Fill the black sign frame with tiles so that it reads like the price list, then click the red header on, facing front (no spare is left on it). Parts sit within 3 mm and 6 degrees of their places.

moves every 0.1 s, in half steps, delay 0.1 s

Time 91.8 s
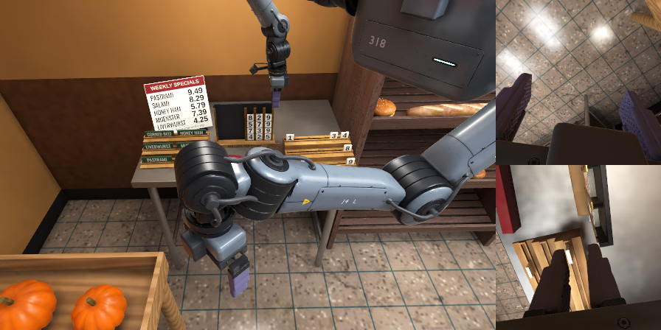C543 R528663508500600500499500600022e486530501 L487622312500600500435500576094e569598334

R563550425500498500500
R558554429
R557560432500498500500
R556566433
R552570435500498500500
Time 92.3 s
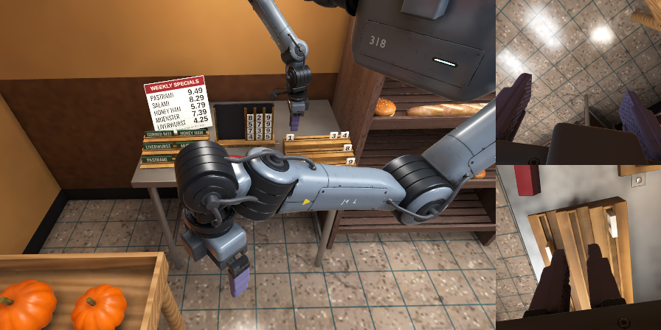C543 R545679488500600500497500600022e498549512 L487622312500600500435500576094e569598334

R546576444500496500500
R542580452
R528576466
R515564480
R504536492
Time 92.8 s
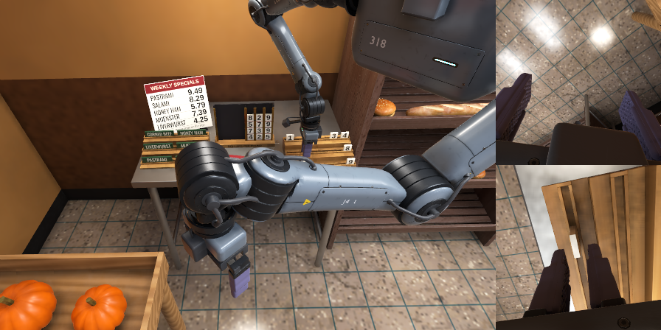C543 R556700475500600500496500600022e515573514 L487622312500600500435500576094e569598334

hold
R499500503
hold
hold
hold
R498514501
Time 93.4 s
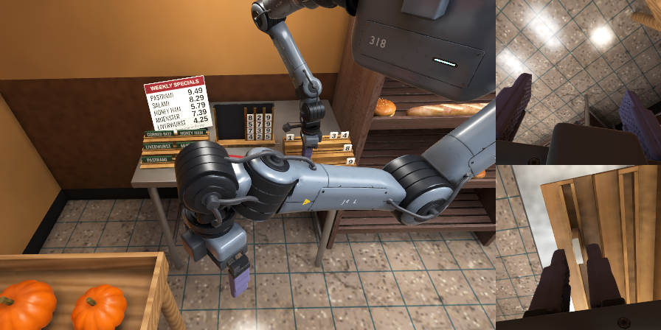C543 R556703475500600500496500600022e517577514 L487622312500600500435500576094e569598334

R497528499
R501528497
R502520499
R500512500
hold
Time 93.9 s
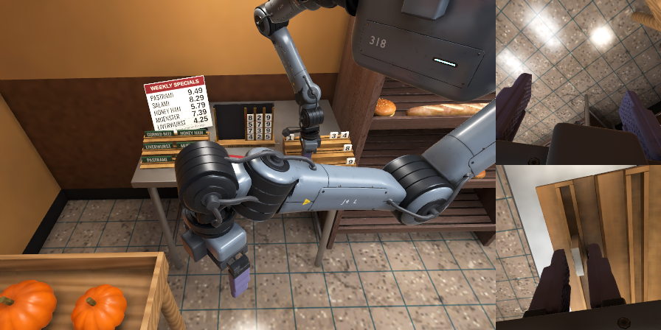C543 R556709475500600500496500600022e520580512 L487622312500600500435500576094e569598334

R500500500
R498498501500500500478
hold
R500500500
hold
hold
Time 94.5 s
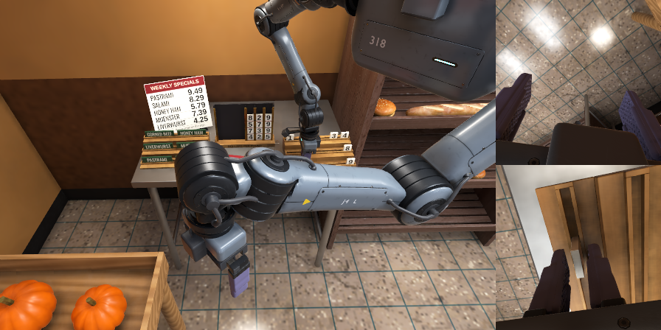C543 R556709475500600500496500600022e520580512 L487622312500600500435500576094e569598334

hold
R500496500
R500470500
R497442502
R480426516
